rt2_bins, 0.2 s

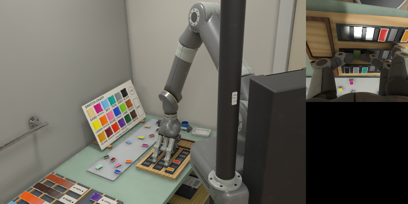R 497 127 27, -3 4 -100, -69 73 5, 11, tips 0 -18 157, 30 104 172, 0 16 159, -30 103 172. Base. Camera -659 500 843, 88 -23 -41, -28 -96 -6

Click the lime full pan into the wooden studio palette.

0 128 128 128 128 128 128 255 128 126 129 128 128 128 128 130 130 128 126 129 128 128 128
